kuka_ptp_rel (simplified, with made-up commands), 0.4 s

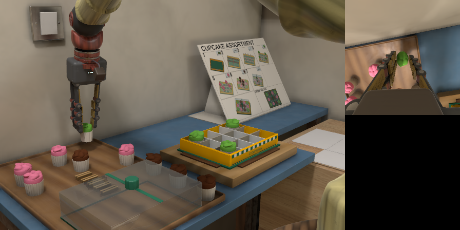R joints 42 65 10 36 2 58 -10, 703 -585 92, 16 -10 -98, -54 -84 0, 32. Torso joints 278. Camera 125 243 393, 35 -89 -28, -93 -36 0

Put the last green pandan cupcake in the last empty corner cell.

PTP_REL {A1 4.44, A2 -11.04, A3 4.64, A4 9.83, A5 1.12, A6 -3.19, A7 -5.10}
GRIP(29.5)
